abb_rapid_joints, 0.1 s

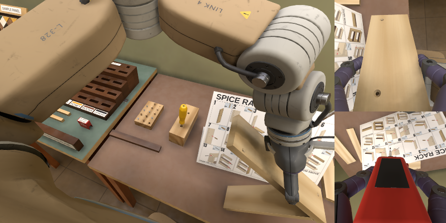R joints 141 7 -112 75 -84 39 69, 449 -150 467, 25 1 -97, 10 99 3, 34, tips 0 -25 145, 0 26 146. L joints 112 -7 -101 92 -49 10 -155, 337 -124 280, 7 -46 -89, -99 -14 0, 72, tips 0 45 146, 0 -44 146. Torso joints 554. Base. Camera 87 39 642, 57 35 -74, 52 -86 0
T_ROB_R: MoveAbsJ [141.2,6.9,-111.8,74.8,-84.2,38.7,68.9], vmax, fine, tool0;
T_ROB_R: g_MoveTo 34.5;
T_ROB_R: Set_thumb [0.0,-25.3,145.2];
T_ROB_R: Set_index [0.0,25.7,145.9];
T_ROB_L: MoveAbsJ [112.1,-7.2,-101.2,92.5,-48.5,10.0,-154.8], vmax, fine, tool0;
T_ROB_L: g_MoveTo 72.4;
T_ROB_L: Set_thumb [0.0,45.2,145.7];
T_ROB_L: Set_index [0.0,-43.7,146.4];
Set_torso [554.5];
Set_base [0.0,0.0,0.0];

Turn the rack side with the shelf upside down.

T_ROB_R: MoveAbsJ [141.3,6.9,-111.9,74.7,-84.3,38.8,68.8], vmax, fine, tool0;
T_ROB_R: g_MoveTo 20.0;
T_ROB_R: Set_thumb [0.0,13.3,124.4];
T_ROB_R: Set_index [0.0,-28.2,110.0];
T_ROB_L: MoveAbsJ [112.7,0.1,-100.7,102.0,-49.1,8.0,-153.7], vmax, fine, tool0;
T_ROB_L: g_MoveTo 57.7;
T_ROB_L: Set_thumb [0.0,0.4,132.0];
T_ROB_L: Set_index [0.0,18.3,117.4];
Set_base [0.0,-0.1,0.0];
